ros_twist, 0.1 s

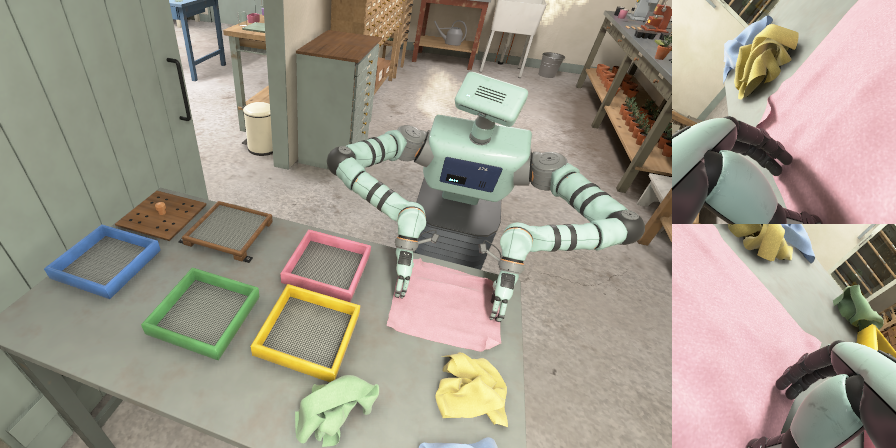R 613 -122 15, 0 0 -100, 100 7 0, 48, tips 13 9 104, 17 69 106, 4 70 105. L 598 132 15, 0 0 -100, -100 -5 0, 48, tips 13 -9 105, 18 -70 106, 3 -70 106. Base. Camera 1404 -91 858, -74 -22 -63, -32 94 4

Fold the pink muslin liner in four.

right_twist: {linear: {x: -0.001, y: 0.001, z: -0.005}, angular: {x: -0.04, y: 0.03, z: 0.00}}
right_gripper: {position: 0.047}
right_thumb: {thumb_x: 0.000, thumb_y: 0.000, thumb_z: 0.000}
right_index: {index_x: 0.000, index_y: 0.000, index_z: 0.000}
right_middle: {middle_x: 0.000, middle_y: 0.000, middle_z: 0.000}
left_twist: {linear: {x: -0.001, y: -0.001, z: -0.004}, angular: {x: 0.00, y: 0.00, z: 0.00}}
left_gripper: {position: 0.048}
left_thumb: {thumb_x: 0.000, thumb_y: 0.000, thumb_z: 0.000}
left_index: {index_x: 0.000, index_y: 0.000, index_z: 0.000}
left_middle: {middle_x: 0.000, middle_y: 0.000, middle_z: 0.000}
cmd_vel: {linear: {x: 0.000, y: 0.000}, angular: {z: 0.00}}
